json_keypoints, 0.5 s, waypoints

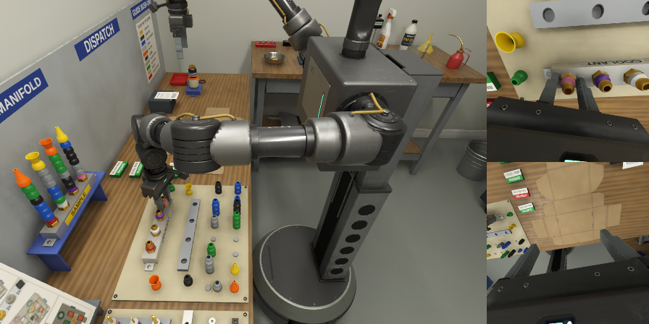R 556 -288 394, 0 0 -100, 0 -100 0, 110. L 603 136 45, 0 0 -100, 33 94 0, 33. Base. Camera 379 734 726, -4 -76 -65, -100 4 2
{"right": {"points": [556.0, -288.0, 514.2, 555.9, -223.1, 394.2, 555.8, -353.1, 394.2]}, "left": {"points": [603.4, 135.4, 165.3, 612.1, 160.5, 45.3, 594.7, 110.6, 45.3]}, "base": [0.0, 0.0, 0.000]}

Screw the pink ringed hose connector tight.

{"right": {"points": [556.3, -287.9, 514.9, 556.3, -223.0, 394.8, 556.2, -353.0, 394.9]}, "left": {"points": [603.6, 135.3, 166.1, 610.8, 151.4, 46.1, 596.4, 119.6, 46.1]}}
